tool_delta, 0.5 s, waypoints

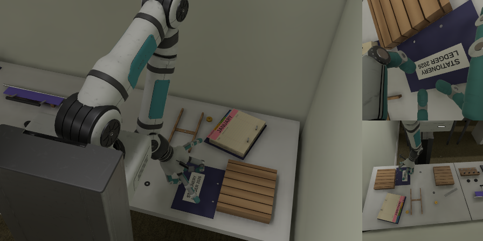R 60 1060 842, 57 81 14, -82 55 17, 44, tips 0 -30 133, 111 -36 131, 17 25 133, -18 24 133, -113 -37 129. Base. Camera 1135, 2 69 72, 100 -2 0

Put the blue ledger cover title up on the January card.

R506551516447531514499i502499498m500500500r500500500l500500500
